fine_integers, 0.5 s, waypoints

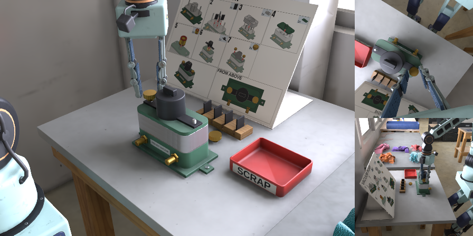R 410 71 139, 0 0 -100, -70 72 0, 35. Camera -55 -538 513, 57 64 -51, 73 -68 -5
40980,7121,13889,11843,-29087,-7,3549

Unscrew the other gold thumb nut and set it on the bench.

40988,7100,13887,10589,-29571,-18,2003
